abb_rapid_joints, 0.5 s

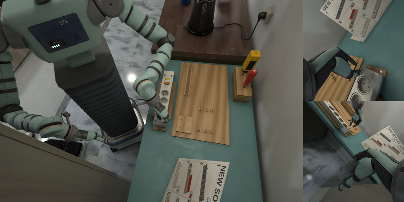R joints 34 29 -38 101 75 -82 12, 439 -50 109, 0 0 -100, 47 88 0, 81, tips 13 -10 103, 18 89 104, 3 90 105. L joints 24 46 -39 110 42 -100 106, 465 272 81, 5 2 -100, -90 -44 -6, 10, tips 12 -23 105, 13 -55 105, 5 -37 62. Torso joints 370. Base. Camera 769 163 819, -50 12 -86, 38 92 -9
T_ROB_R: MoveAbsJ [34.2,28.5,-38.1,101.3,74.6,-81.9,12.3], vmax, fine, tool0;
T_ROB_R: g_MoveTo 80.6;
T_ROB_R: Set_thumb [12.6,-10.4,103.3];
T_ROB_R: Set_index [17.8,89.0,104.3];
T_ROB_R: Set_middle [3.4,89.6,105.3];
T_ROB_L: MoveAbsJ [24.4,46.2,-39.4,109.6,42.1,-100.0,106.4], vmax, fine, tool0;
T_ROB_L: g_MoveTo 10.3;
T_ROB_L: Set_thumb [12.3,-23.0,104.9];
T_ROB_L: Set_index [12.8,-54.7,105.4];
T_ROB_L: Set_middle [5.5,-37.1,62.3];
Set_torso [370.5];
Set_base [0.0,0.0,0.0];

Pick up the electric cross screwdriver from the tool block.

T_ROB_R: Set_thumb [12.6,-10.3,103.3];
T_ROB_L: MoveAbsJ [24.8,46.5,-38.3,110.9,44.1,-102.4,106.6], vmax, fine, tool0;
T_ROB_L: Set_thumb [12.4,-22.5,104.9];
T_ROB_L: Set_index [12.3,-54.2,105.4];
T_ROB_L: Set_middle [5.4,-37.0,61.6];
